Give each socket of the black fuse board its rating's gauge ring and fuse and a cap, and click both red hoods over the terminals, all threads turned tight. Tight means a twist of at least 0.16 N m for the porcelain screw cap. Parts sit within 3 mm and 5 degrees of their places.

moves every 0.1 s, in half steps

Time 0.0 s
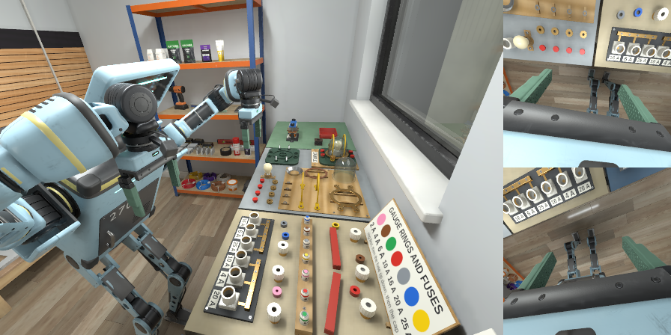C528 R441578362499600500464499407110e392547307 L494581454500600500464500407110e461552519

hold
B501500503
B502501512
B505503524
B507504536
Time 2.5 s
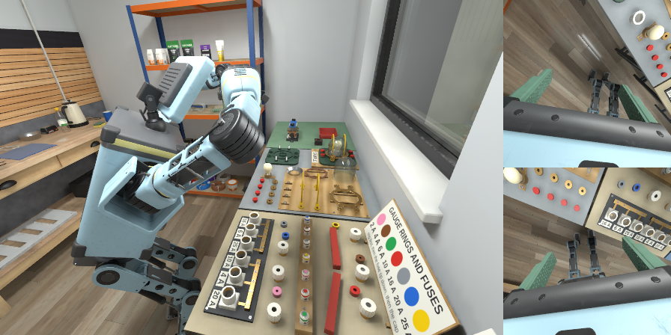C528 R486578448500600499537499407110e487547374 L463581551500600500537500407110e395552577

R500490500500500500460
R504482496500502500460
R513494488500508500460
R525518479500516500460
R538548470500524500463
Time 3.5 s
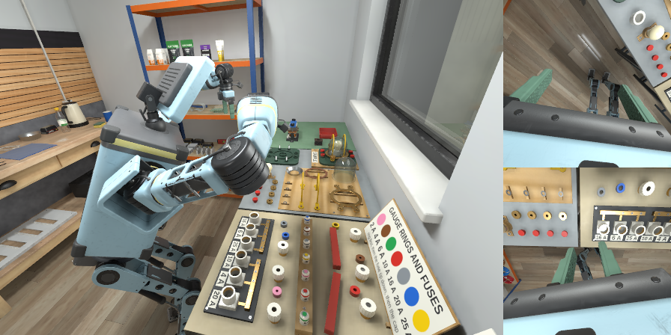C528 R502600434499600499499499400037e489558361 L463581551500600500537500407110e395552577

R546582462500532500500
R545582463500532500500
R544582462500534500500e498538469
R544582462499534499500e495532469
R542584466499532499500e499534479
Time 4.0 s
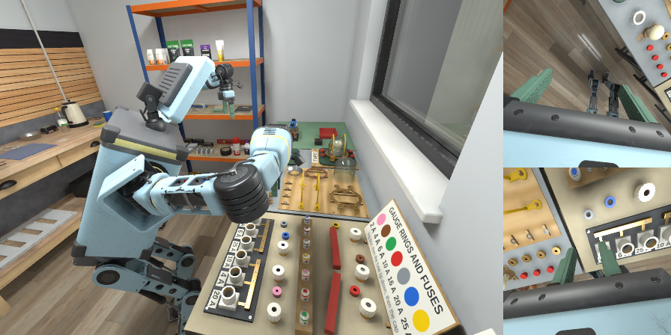C528 R514623424499600499469499405037e490569352 L463581551500600500537500407110e395552577

R538588470500532500500e500536483
R528590477500528500500
R517584484501522499500
R509564492501514499500
R503540497500508500500
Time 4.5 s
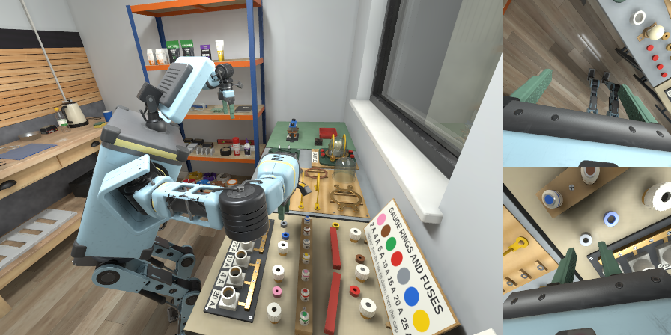C528 R520643420499600500450499413037e490578349 L463581551500600500537500407110e395552577

R500518500
hold
hold
hold
R500514503
R501528504
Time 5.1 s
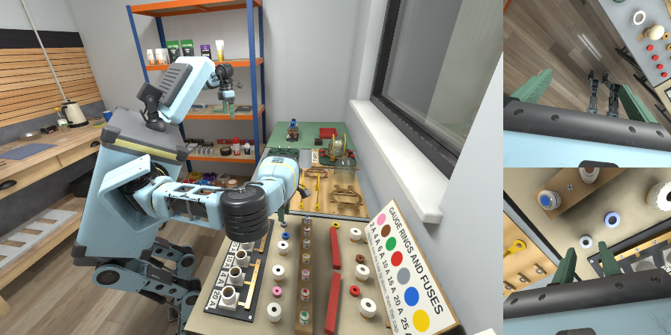C528 R520646420499600500449499414037e491580349 L463581551500600500537500407110e395552577

R503534503
R501532501
R499526501
R500518500e501500501
R500510500
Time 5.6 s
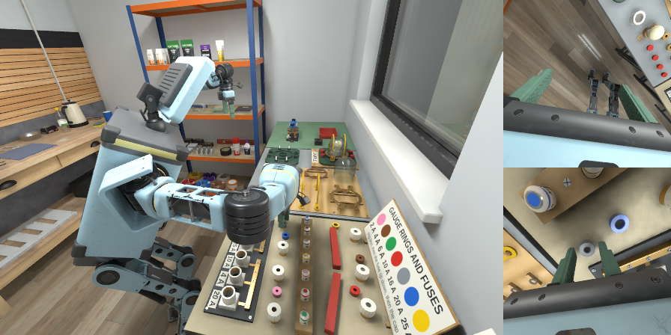C528 R520653420499600500450499414037e492582350 L463581551500600500537500407110e395552577

hold
hold
R500500500499500499462
hold
hold
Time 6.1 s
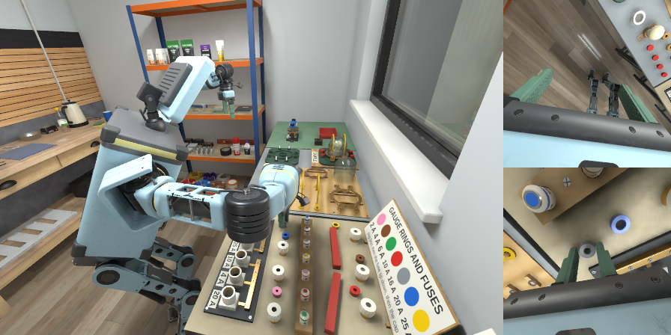C528 R520654420500600499450499414025e492582351 L463581551500600500537500407110e395552577

hold
hold
hold
R499484499
R494466500501500501500
R472446502504500504500
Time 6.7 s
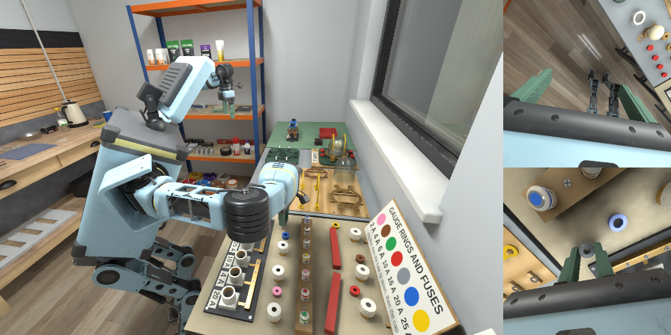C528 R520652420500600499450499414024e491581350 L463581551500600500537500407110e395552577

R445436505505500509500
R422438508508500514500
R411450507511500520500e481488474
R411468507511500520500e482492475
R419486508508500517500e486496480
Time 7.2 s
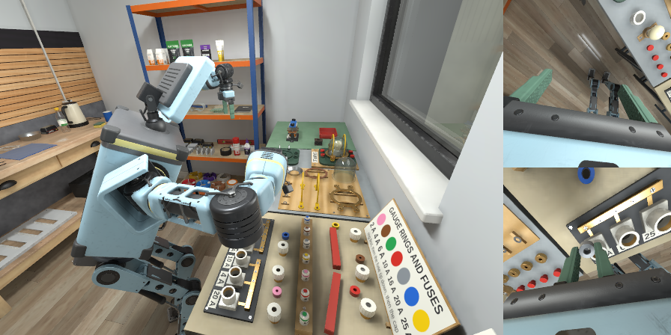C528 R502637422488599506449500414024e487577343 L463581551500600500537500407110e395552577

R445504505505500511500e493504490
R473520503504500507500
R491516503
hold
R500500500
hold
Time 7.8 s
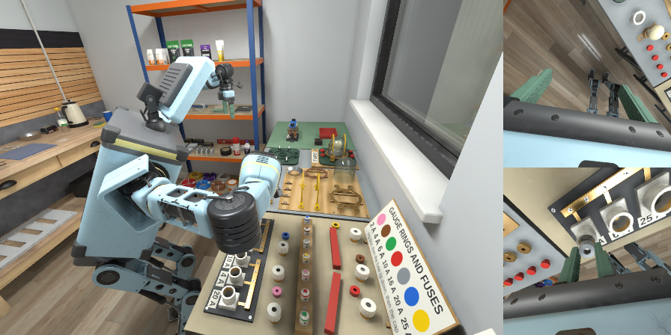C528 R492638423481598510450499414024e486579342 L463581551500600500537500407110e395552577

R501502499
R501506499
R499512499499500501500
R499512499
R501510499
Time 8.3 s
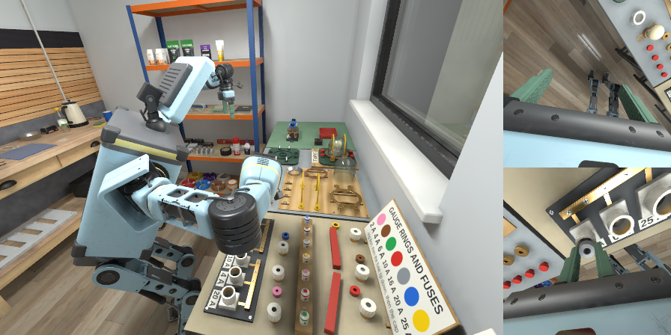C528 R492641422481598510450498414024e486579342 L463581551500600500537500407110e395552577

R504504499
R506502497500500497500
R504504499496500490500
R500508500489500483500
R499510501485500476500
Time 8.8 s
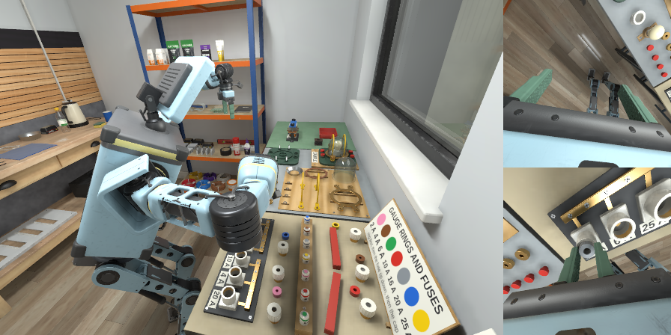C528 R492642422490599505450499414024e487579343 L463581551500600500537500407110e395552577

R499510501485500476500
R499506501491500484500
hold
hold
hold
R500500500500500500510
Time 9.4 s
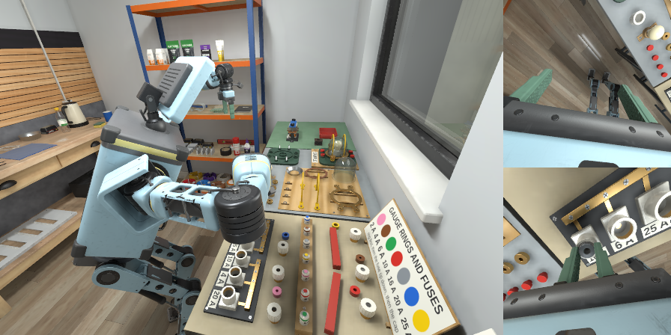C528 R492643422499600499449499414024e489577346 L463581551500600500537500407110e395552577

R500500500500500500508
hold
hold
hold
hold
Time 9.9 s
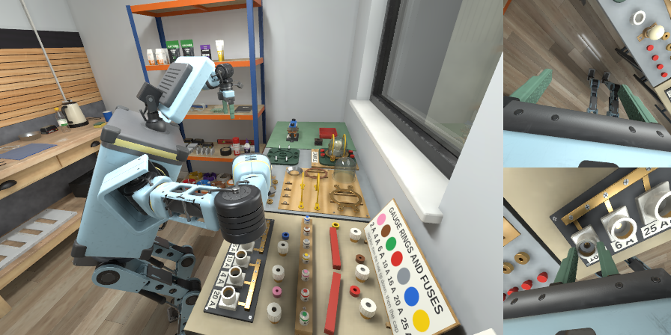C528 R492643422500600499449499414032e489577346 L463581551500600500537500407110e395552577

R503486500500498500506
R510474499
R537470495500494500500
R565474493500488500500e497490497
R588482491500480500500e501492504
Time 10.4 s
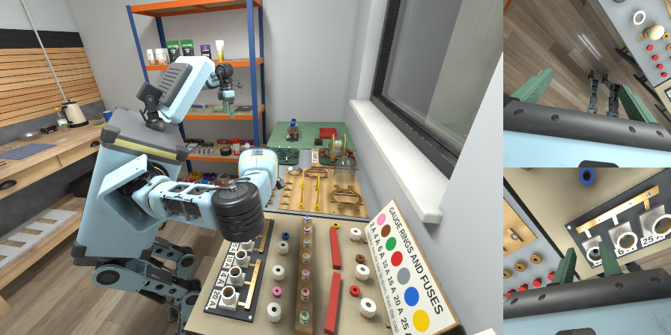C528 R502637421500600499456499410038e488576346 L463581551500600500537500407110e395552577

R598494490500476500500e507500510
R602502489500474500500e512506519
R604502490499472499500
R604504490499472499500
R604502490501472499500
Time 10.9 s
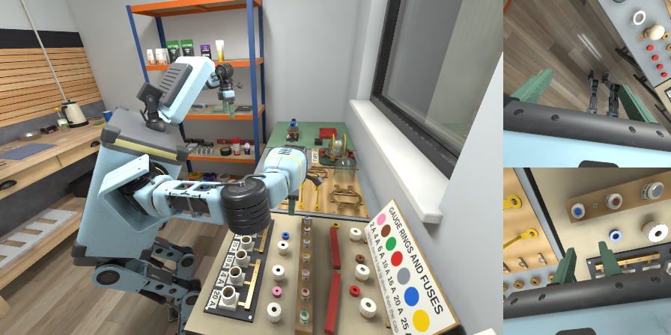C528 R530637419499600499479499402038e491577351 L463581551500600500537500407110e395552577

R602502489501472499500
R604504490499472499500
R604504490499474499500e527506560
R602506492500474497500e526506566
R596514491500476497500e521512571
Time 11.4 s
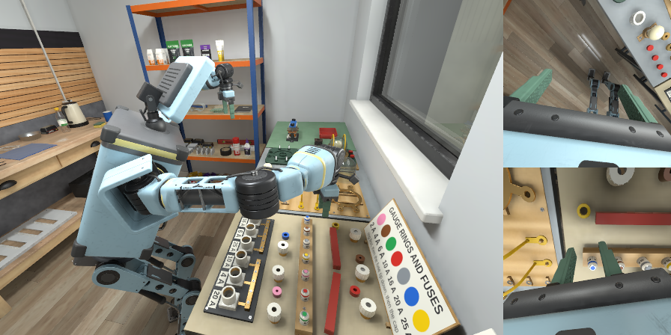C528 R557638416499600499504500400038e497579365 L463581551500600500537500407110e395552577

R584526493499480499500
R555532495499486499500
R526532498
R508518500
hold
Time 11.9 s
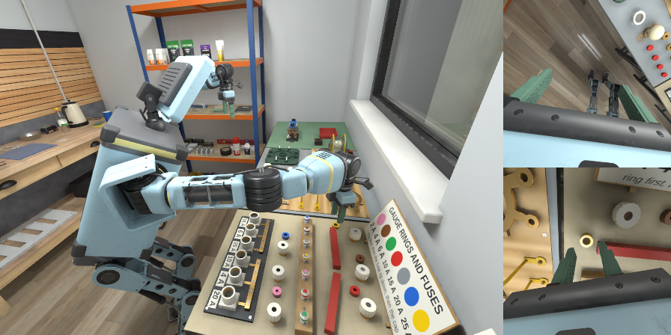C528 R567644415499600499512499401038e501584377 L463581551500600500537500407110e395552577

hold
hold
R500516500
R500530500
R500538500
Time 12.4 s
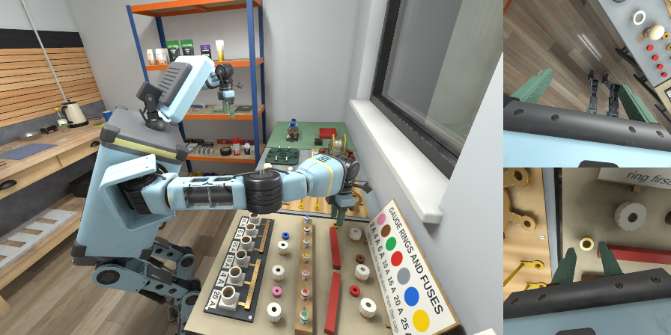C528 R567649415500600499512499401038e501585377 L463581551500600500537500407110e395552577

R501532501
R500526503
R499522501
R499522501501500501500
R499522499501500501462
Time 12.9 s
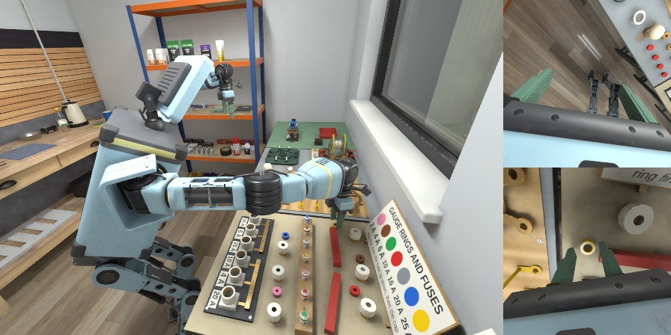C528 R567651416500600499512499401038e501587378 L463581551501600500537500407110e395552577

hold
R501512499
hold
hold
hold
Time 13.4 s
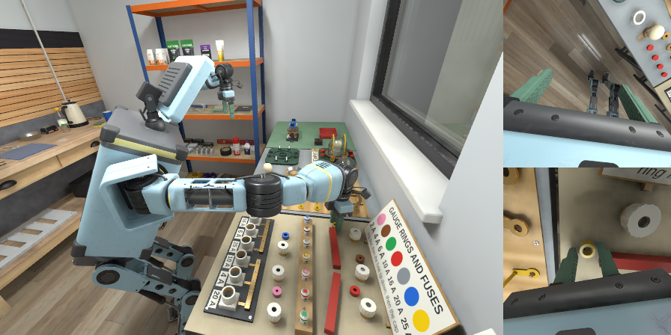C528 R567654416500600499512499401026e501589377 L463581551500600500537500407110e395552577

hold
hold
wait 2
R500484500
R497466500
R485446495501502501500
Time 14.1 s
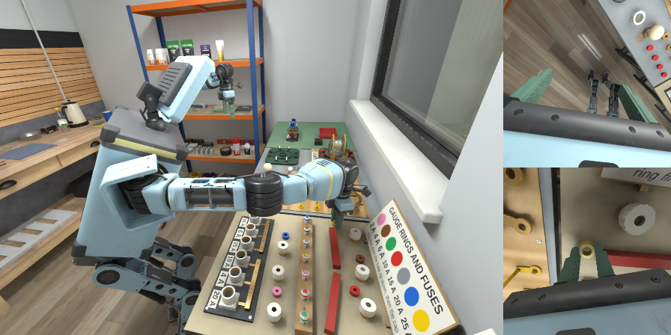C528 R567651416500600499512499401024e501587376 L463581551500600500537500407110e395552577

R465436489503506503500
R435446481501512504500
R412466476501518507500
R399480472503522509500e463482406 Le501500499
R395486470504524510500e457490408
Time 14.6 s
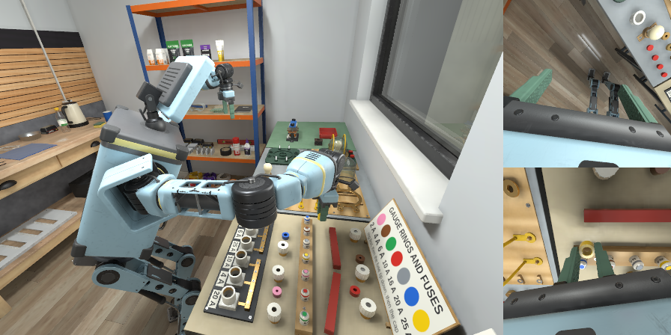C528 R549639410496600501499501400024e494580357 L463581551500600500537500407110e395552577

R393490471504526510500e456496418
R396490472504526510500e454498425
R393494469502526511500
R395488470501524510500
R393490471501524510500
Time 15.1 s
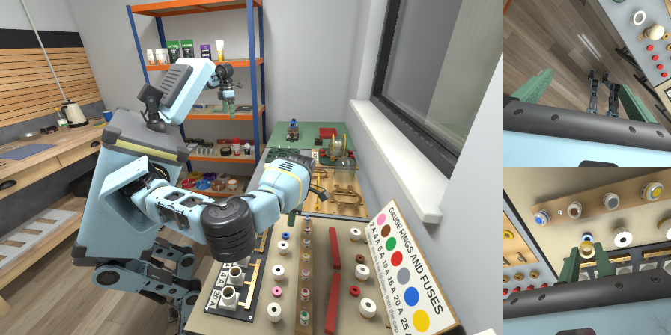C528 R524636403490599505478503402024e482580336 L463581551500600500537500407110e395552576

R395490473501524510500
R395492470500526511500e442516442
R395494470500524511500e441514449
R400502473501522510500
R413514475501518510500
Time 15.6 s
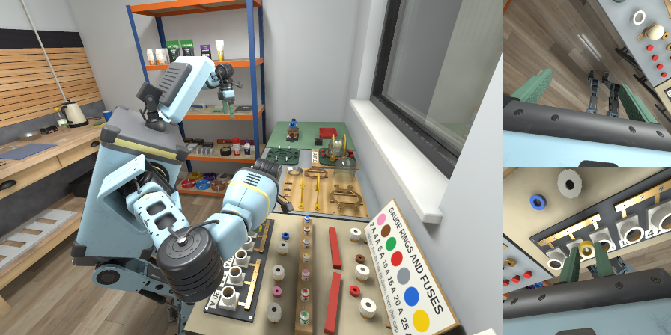C528 R493634395483598509455501411024e466585321 L463581551500600500537500407110e395552577

R442524483500512508500
R471528492498506504500
R490520498
hold
hold
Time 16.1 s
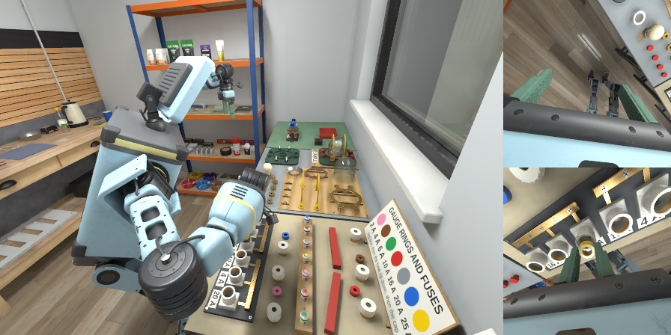C528 R485639392481598509450499413024e461589318 L463581551500600500537500407110e395552577

hold
R500506500501502501500
R503510500
R501512499
R501508499
R504504499
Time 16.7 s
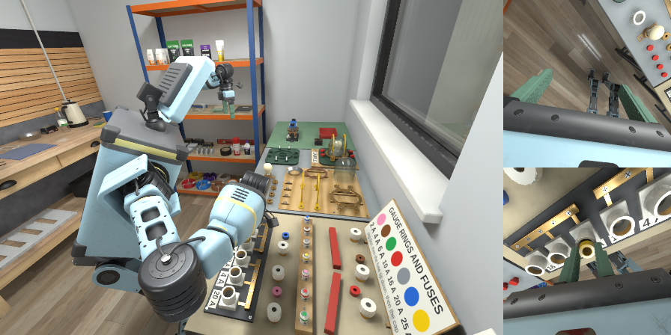C528 R485641392480597510450499414024e460589318 L463581551500600500537500407110e395552577

R506502497499500499500
R504504499495500491500
R500508500491500481500
R500510500487500474500
R499508501485500476500
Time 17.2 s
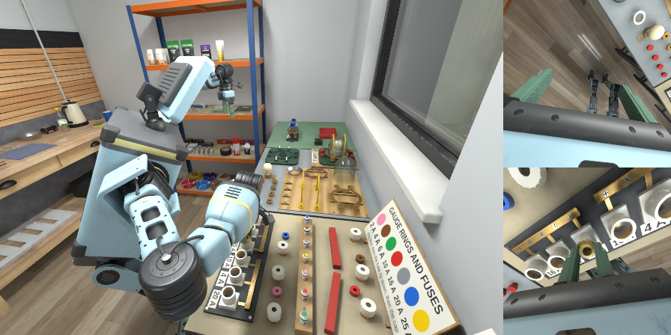C528 R485643392492600504450499414024e461589318 L463581551500600500537500407110e395552577

R500504500491500484500
R500502500
hold
hold
hold
R500500500500500500510
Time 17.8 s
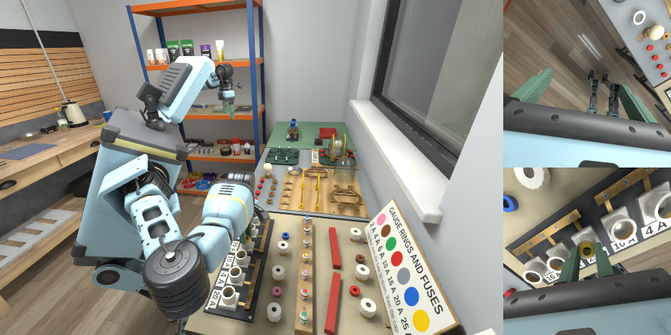C528 R485643392499600500449499414024e462589318 L463581551500600500537500407110e395552577

R500500500500500500507
hold
hold
hold
hold
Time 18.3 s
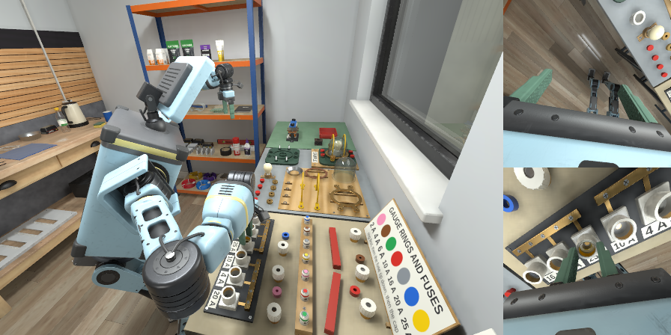C528 R485643392499600500449499414031e462589318 L463581551500600500537500407110e395552577

R501488499500500500503
R507474493
R523470475499502501500
R542472455499506501500
R560482438500508500500
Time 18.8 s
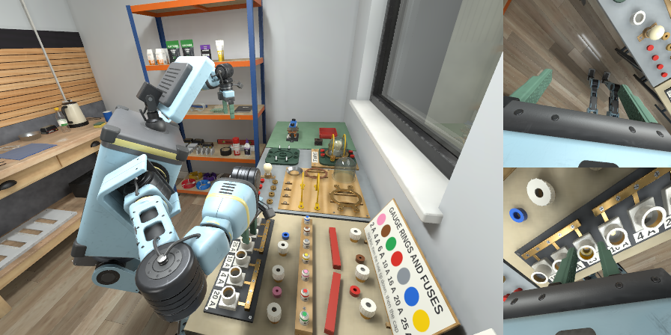C528 R490637387498600499448499415034e459589317 L463581551500600500537500407110e395552577

R569494430499510499500
R571502427499512499500
R573502429500512500500
R571502427500512500500
R571502427499512499500
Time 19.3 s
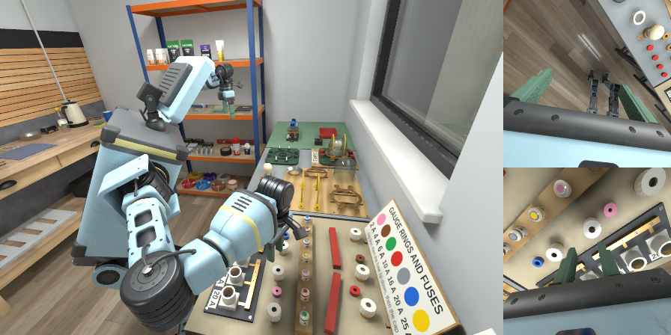C528 R509637368498600500439499421034e455591314 L463581551500600500537500407110e395552577

R571502427499512499500
R571502430499512499500
R573502429499512499500
R573502429499512499500
R573502429499512499500
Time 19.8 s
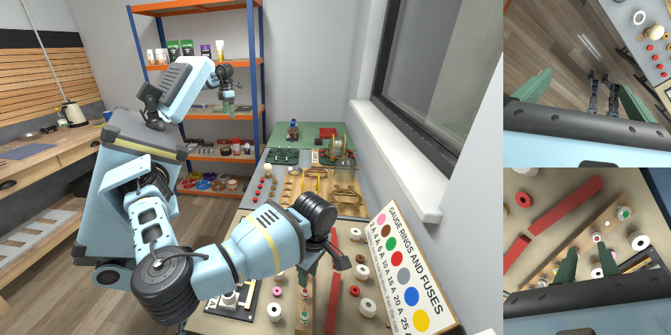C528 R529637348498600500431499428034e459590317 L463581551500600500537500407110e395552577

R571502430499512499500e535482522 Le500500500
R573502429499512499500
R573500429500512497500
R568504433499512499500
R565502438499510499500
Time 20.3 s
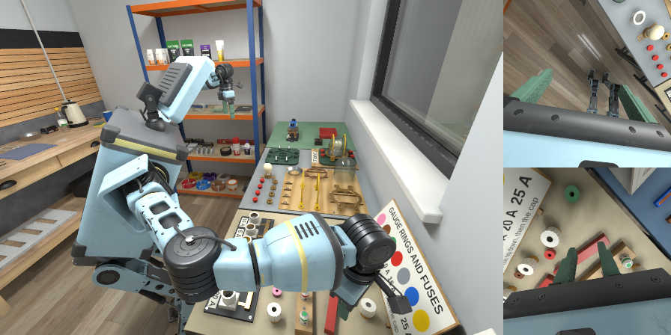C528 R546638331499600500424499436034e471585325 L463581551500600500537500407110e395552577

R557506449499508499500
R542512460499506499500
R535516467499504499500
R531518471499504499500
R523522481
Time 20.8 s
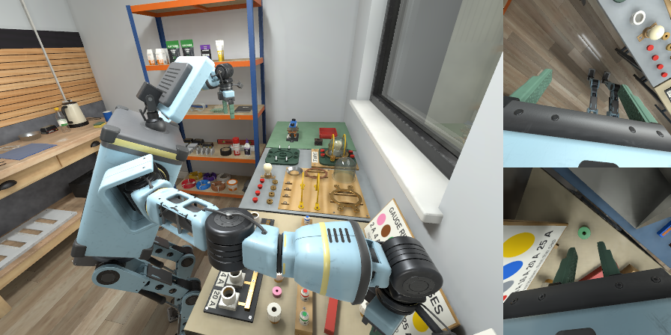C528 R559641318499600500419500441034e485586339 L463581551500600500537500407110e395552577

R513526490
R506518495
R503506497500502500500
hold
hold
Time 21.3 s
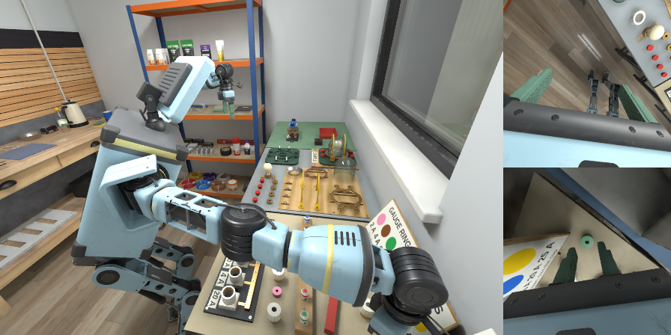C528 R560645317499600500419500442034e489589345 L463581551500600500537500407110e395552577

R500514500
R499530499
R501536499
R501532499
R501526501
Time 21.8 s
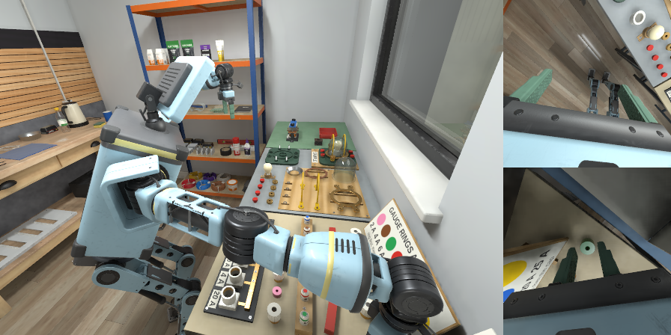C528 R561651317499600500419500442034e490592346 L463581551500600500537500407110e395552577

R499518499
R500510500
R500504500
hold
hold
R500498500500500500466
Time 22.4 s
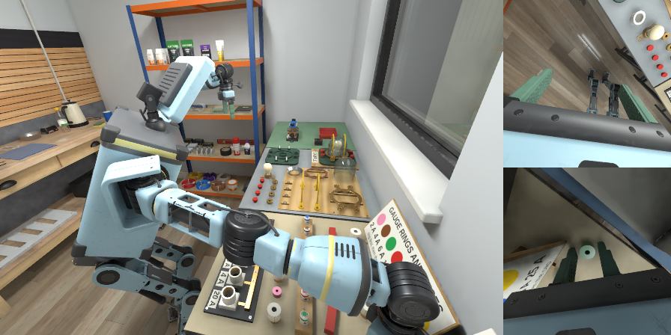C528 R560654317499600500419499442034e490594346 L463581551500600500537500407110e395552577

hold
R500500500
hold
hold
hold
R500486500
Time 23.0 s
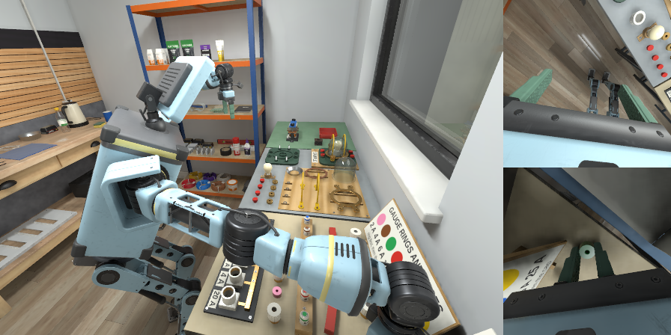C528 R560654317499600500419500442024e490594347 L463581551500600500537500407110e395552577

R497472503
R490462512500498500500
R481460523
R474460530501496501500
R463468546503494503500
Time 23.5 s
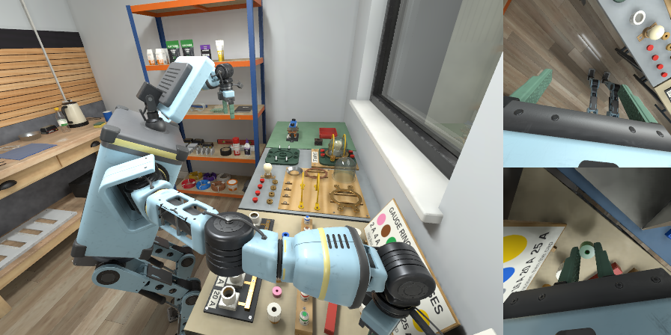C528 R557644321499600500420499440024e482587335 L463581551500600500537500407110e395552577

R451478562504492504500e448486448 Le500500500
R443484573504490504500
R438488580503490506500
R435488583504488507500
R435488583505488506500
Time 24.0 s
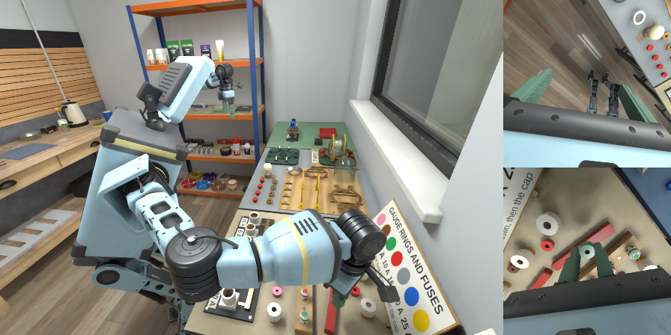C528 R542640340495600502425498433024e469586323 L463581551500600500537500407110e395552577

R435490583505488506500
R435490583505490506500
R437490584505490506500
R437490584504488507500
R434488584504488507500
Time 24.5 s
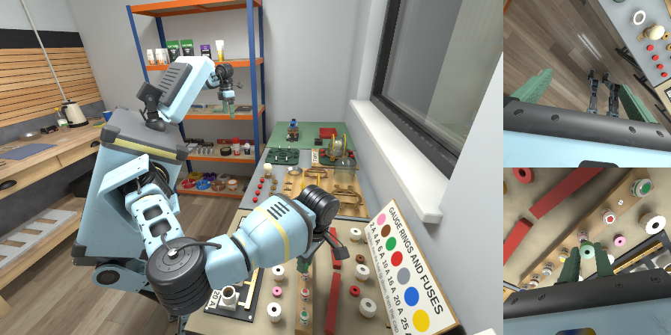C528 R526637360491600505432497427024e463588319 L463581551500600500537500407110e395552577

R435488583505488506500
R435490583505488506500
R437490584505490506500
R437488584505490506500e515484510 Le500502500
R435488583505488506500
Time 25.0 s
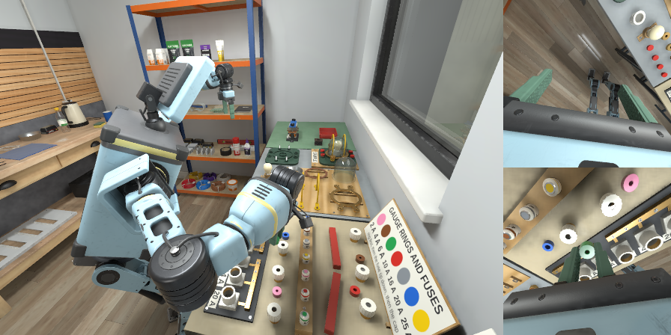C528 R507634384486599507440497420024e465586321 L463581551500600500537500407110e395552577

R435488583505488506500
R435492583505490506500
R443504576507490504500
R450518566506492503500
R466528546503494503500
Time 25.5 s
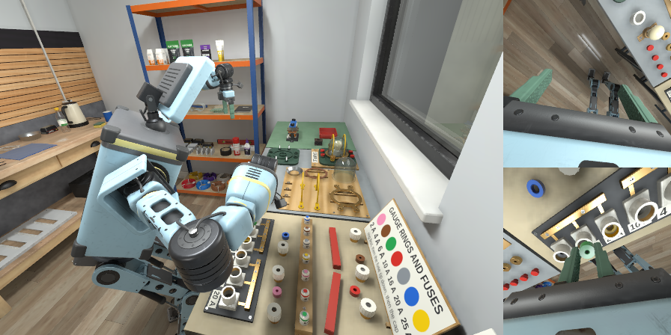C528 R491634404482598510448499414024e473583327 L463581551500600500537500407110e395552577

R482532522
R496524507
R499510501
hold
hold
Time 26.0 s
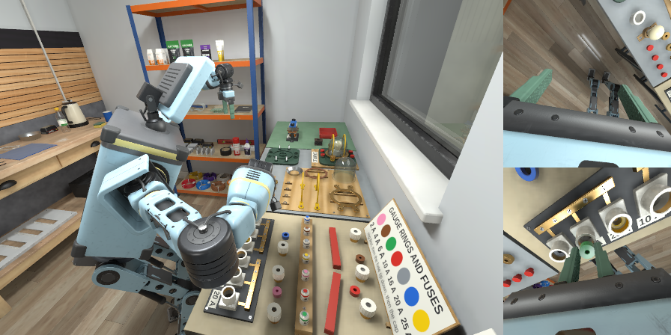C528 R488639407481598510449499414024e475584328 L463581551500600500537500407110e395552577

R500506500
R500510500503500500500
R500512500
R501508499
R506504497
